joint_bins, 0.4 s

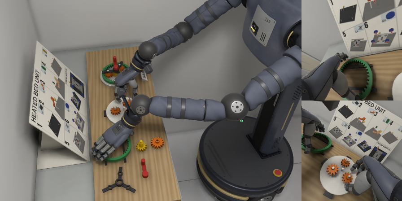R joints 47 11 -41 81 18 -78 51, 662 -51 60, 3 21 -98, 99 -14 0, 27, tips 15 17 124, 15 74 126, 7 44 66, -10 42 59, -21 41 53. L joints 64 10 -50 44 28 -60 46, 772 141 40, 3 -14 -99, -97 -25 0, 96, tips 15 33 110, 21 -127 110, 4 -127 112, -12 -127 108, -30 -122 87. Torso joints 681. Camera 886 908 1096, -22 -64 -73, -94 34 -1

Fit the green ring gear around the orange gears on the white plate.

148 141 155 140 164 108 107 56 128 134 128 128 123 128 128 128 132 128 126 130 129 126 131 128 127 128 125 128 130 127 255 128 126 129 128 132 131 128 132 131 128 132 131 129 132 132 128
